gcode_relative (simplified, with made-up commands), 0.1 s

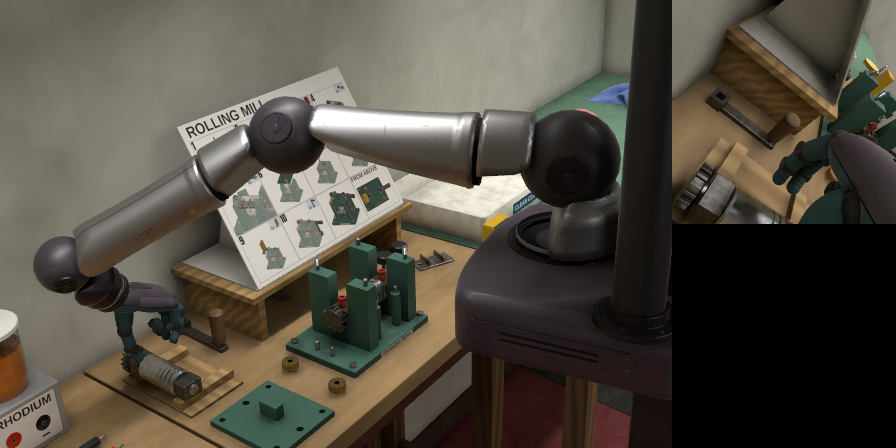R 653 137 90, -2 -7 -100, -17 -98 7, 47, tips 15 16 125, 24 77 126, 6 78 125, -10 40 66, -21 39 60. Camera -195 950 798, 48 -77 -42, -86 -50 -6

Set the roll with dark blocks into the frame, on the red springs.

G91 G1 X0.2 Y0.0 Z-7.5 A0.0 B0.0 C0.0 S47.2
